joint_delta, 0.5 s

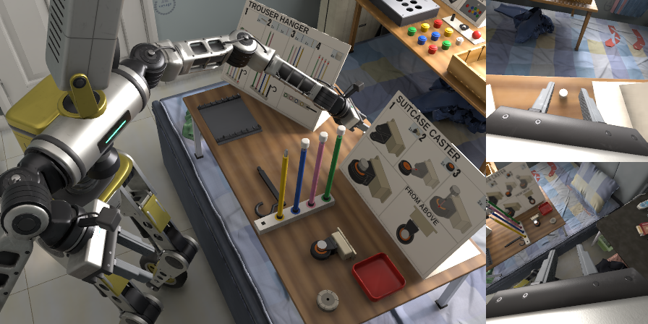R joints 85 70 -29 119 -78 103 23, 376 -278 760, 57 30 -77, 48 -88 1, 38. L joints 64 62 -88 58 41 -33 -111, 575 606 361, 59 45 -67, 61 -79 0, 48. Torso joints 397. Base. Camera 681 -559 1455, -27 59 -76, 91 42 0

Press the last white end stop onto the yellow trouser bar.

L478474499452495532507480
